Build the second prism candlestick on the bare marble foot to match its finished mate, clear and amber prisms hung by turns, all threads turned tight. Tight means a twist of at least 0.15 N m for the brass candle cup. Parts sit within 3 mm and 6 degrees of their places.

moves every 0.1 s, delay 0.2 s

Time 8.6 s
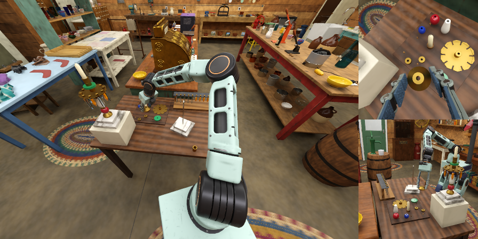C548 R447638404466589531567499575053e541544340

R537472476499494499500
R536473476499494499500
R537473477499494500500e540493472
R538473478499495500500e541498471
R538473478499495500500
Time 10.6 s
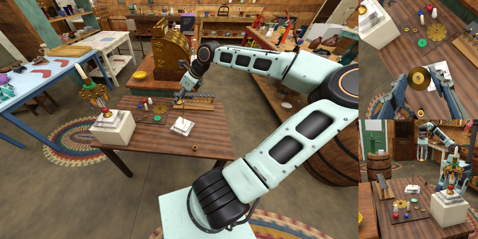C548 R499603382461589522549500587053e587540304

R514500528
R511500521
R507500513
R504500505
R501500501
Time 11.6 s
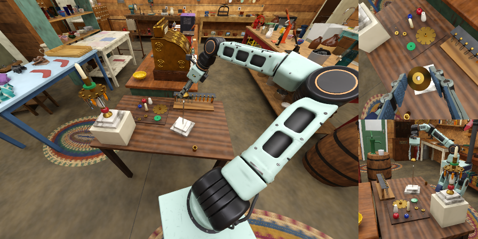C548 R507603397461589522549500587053e586544310

R501518500
R499516500
R499511500
R499507501
R498506502
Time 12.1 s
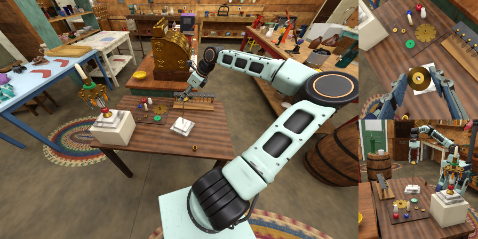C548 R507612397461589522549500587053e588548311

R498506501
R500505500
R501503499
hold
R500500500
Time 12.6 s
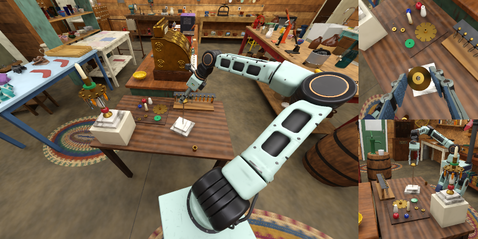C548 R507614397461589522549500587053e588548312

hold
R500501500
R500507500
R500516500
R500528500
R500538500e505516507
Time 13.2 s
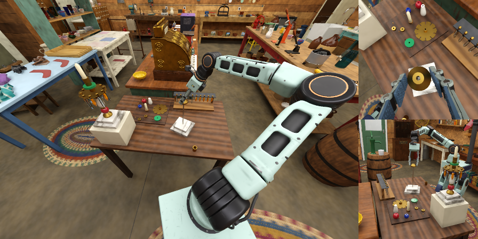C548 R507618397461589522549500587053e588549313

R500543500
R500544500
R500544500
R500545500e502519509
R500544500e502521509
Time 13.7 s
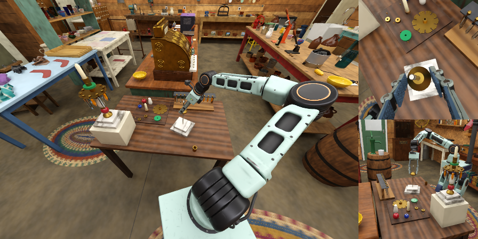C548 R507642397461589522548500587053e590558317

R500544500e500520510
R500541500e499518510
R501537500
R501526500
R500516499
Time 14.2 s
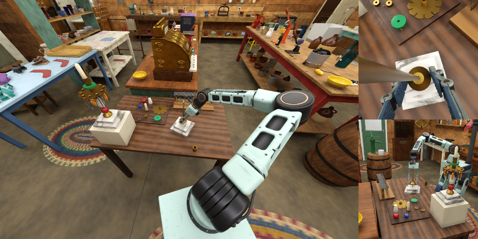C548 R507667397460589522548500588053e590569323

R500508499
R500503500500500500514
hold
hold
hold
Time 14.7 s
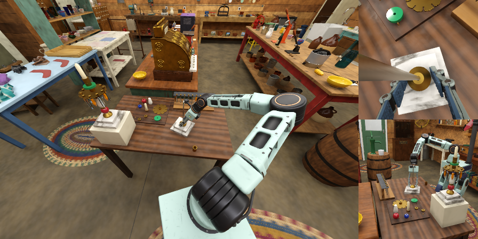C548 R507670397460589522549500587067e590571324

R501499499
R506496496
R512491492
R516487486
R514484478e515490476
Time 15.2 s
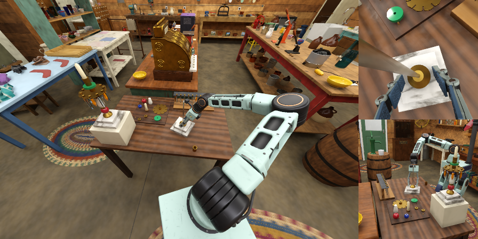C548 R510668395461589522549500587067e592569321

R502483468
R487484461
R472486464
R462488471499499500500e483475507
R455489482e477481518
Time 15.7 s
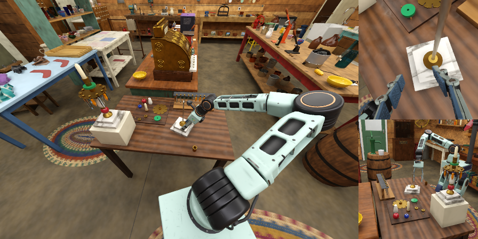C548 R507659378461589523549499587067e593557312

R452489491e471485525
R450490500e467489529
R450492506500499501500e466494529
R450492512e465500530
R452492515e465502528
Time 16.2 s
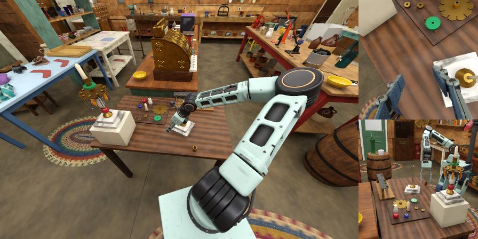C548 R478653375460589522548500588067e577549325

R455492516500499500500e466503525
R459493514e469505521
R468494509e477504515
R480496503
R491497500
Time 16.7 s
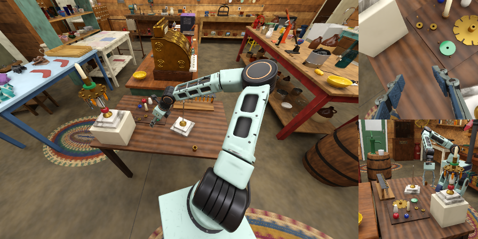C548 R457649382460589521547500588067e559551338

hold
hold
hold
B501501499
B502504496
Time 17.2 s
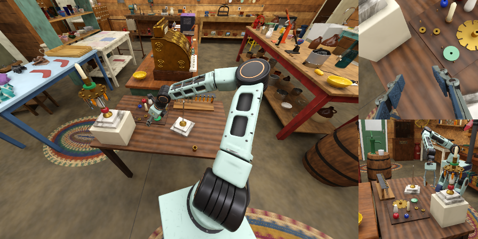C548 R455649382460589521547500588067e557551338

B504509492
B506514489
B509518485
B511522481
B513525478
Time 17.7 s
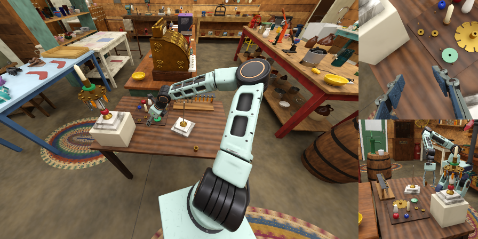C548 R455649382460589521547500588067e557551339

B515528475
B516531473
B517533471
B518535470
B518536469
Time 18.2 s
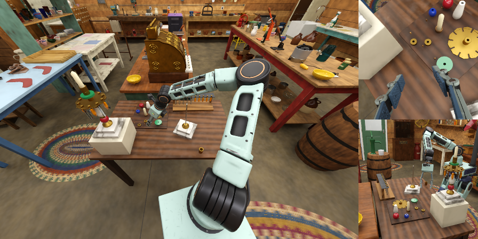C548 R455649382460589521547500588067e557551338

B518536468
R500500500 B519535468
B519535469
B518534470
B516532472
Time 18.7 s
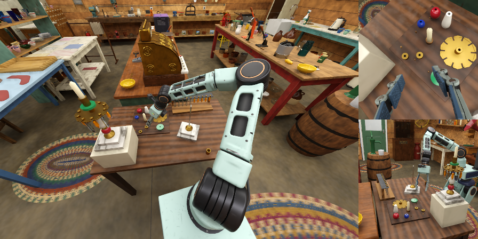C548 R455649382460589521547500588067e559551338

B515530474
B514527476
B512524479
B510520483
B508516486
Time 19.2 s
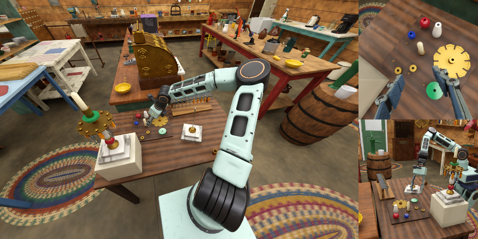C548 R455649382460589521547500588067e558551338

B505511490
B503506494
hold
hold
hold
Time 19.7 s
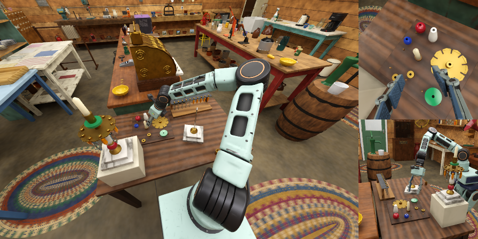C548 R455649382460589521547500588067e557551338

hold
hold
R497494503500498500500
R492488507500496500500
R482490515500493500500
R471496524500489500495
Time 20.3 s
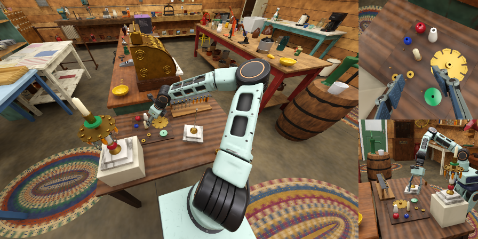C548 R453646384459589520544500590067e557551339

R465502530500486500500e474537525
R464508532500484500500
R464514532500484500500
R464517531501484500500
R465520530501484501500
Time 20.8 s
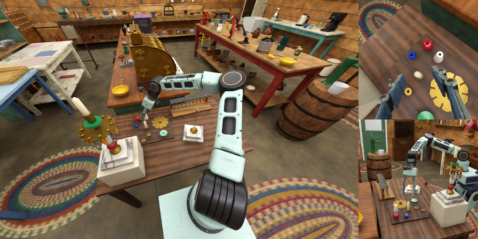C548 R437647397456589509522501598062e541570351

R467523529501484501500
R471527527502486500500
R475528522502489500500
R485523514502492500500
R493517507502496500500
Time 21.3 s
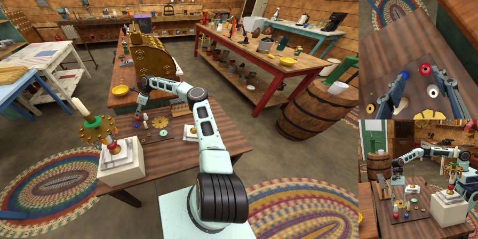C548 R418661414455589494490501599062e510590354

R498508504
R500502502501500500500
hold
hold
R499506500
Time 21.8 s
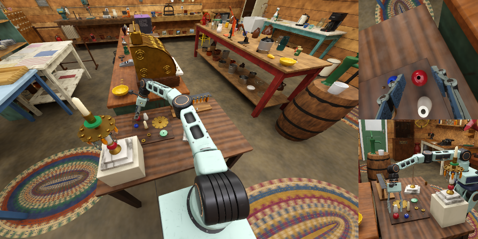C548 R417666416455589493485500599062e503594353

R499512499
R499517498
R500519499
R500516500
R500510500e500509499
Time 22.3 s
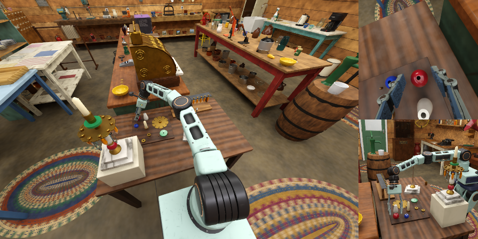C548 R416673415455589493485500599062e503597353

R500505500
hold
hold
R500500500500500500474
hold
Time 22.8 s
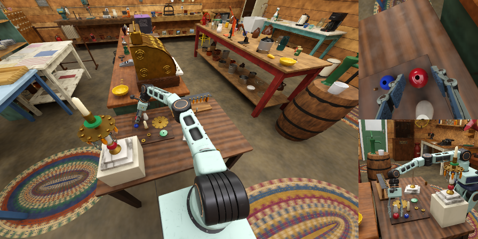C548 R416676415455589493485500599062e503600353

hold
hold
hold
hold
R500499500500500500492
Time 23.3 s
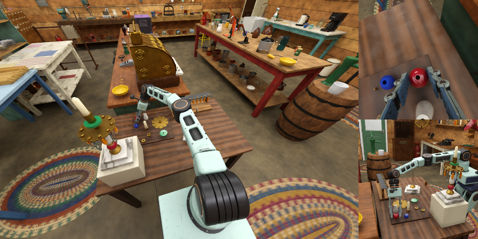C548 R416676415455589493485500599043e502600353

R500492500
R500483500
R503472499500502500500
R508463497500503500500
R517457495500504500500
R525456492500505501500e546471504
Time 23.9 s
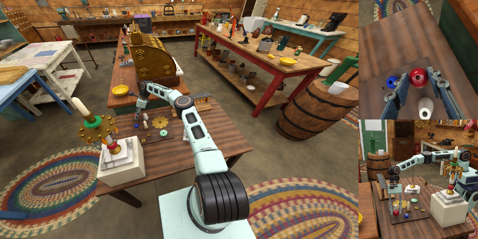C548 R418664414455589495488499599043e509592354

R531459489500506501500e551474501
R536461487499506500500
R538465486498506500500
R540466486499507500500
R542469486499507500500
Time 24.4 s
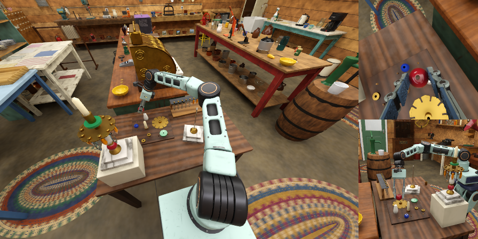C548 R435643408455589501500499600043e536576353

R543470485499507500500e544476482
R544472485499508500500e543478479
R544473485499508500500e541478476
R544474485499507500500e538480474
R545476486499507500500e536481471
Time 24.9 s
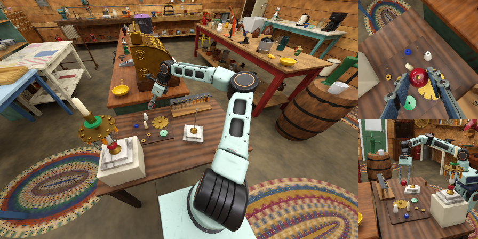C548 R459627400455589508516499599043e561561342

R546476486499508500500e535483469
R547477485499508500500e534485466
R547478485499508500500e532487464
R547480485499507500500e530490464
R549480486499507500500e529492462
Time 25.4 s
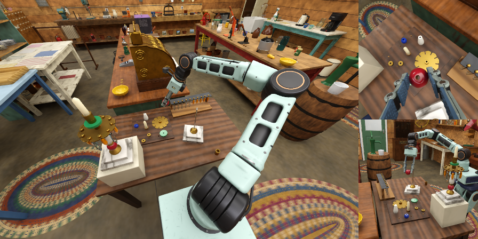C548 R487613390457589515532499595043e581552323

R548481486499507500500e526495462
R549483487500507500500e524497461
R550485487500506500500e522499461
R549489489499505500500e519502465
R546493492499505500500e516505470
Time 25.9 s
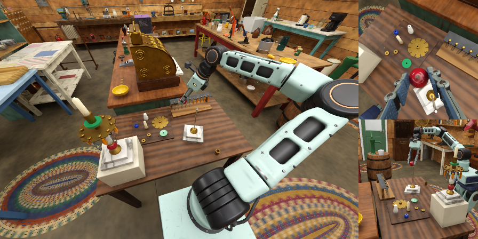C548 R511605383459589521543499590043e595549301

R534498496500504500500e511506480
R521503501
R510504502500501499500
hold
hold
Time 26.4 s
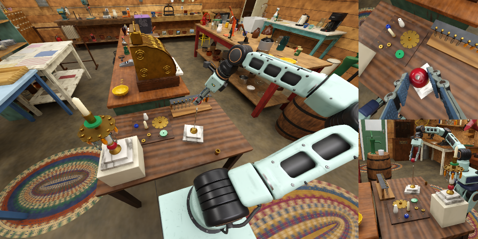C548 R527605381460589522549500587043e601552291

hold
R500505498
R501509495
R501511496
R500510499
